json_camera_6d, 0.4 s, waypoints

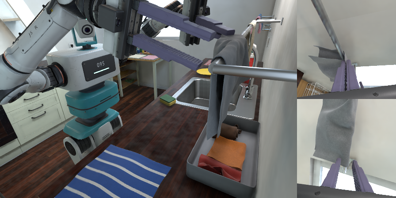R 73 -73 252, 81 48 -33, 23 -78 -59, 33. L 177 -147 393, 36 56 -74, 1 -80 -60, 3. Base. Camera 1444, -6 -90 -44
{"right": {"position": [0.073, -0.073, 0.252], "rotation": [0.536, -0.403, 0.742, 0.226, -0.778, -0.586], "gripper": 0.033}, "left": {"position": [0.177, -0.147, 0.393], "rotation": [0.933, -0.209, 0.294, 0.010, -0.800, -0.600], "gripper": 0.003}, "base": [0.000, 0.000, 0.000]}

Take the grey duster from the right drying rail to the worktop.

{"right": {"position": [0.082, -0.077, 0.266], "rotation": [0.714, -0.344, 0.610, 0.138, -0.785, -0.604], "gripper": 0.033}, "left": {"position": [0.177, -0.147, 0.394], "rotation": [0.933, -0.208, 0.294, 0.011, -0.799, -0.601], "gripper": 0.005}, "base": [0.000, 0.000, 0.000]}
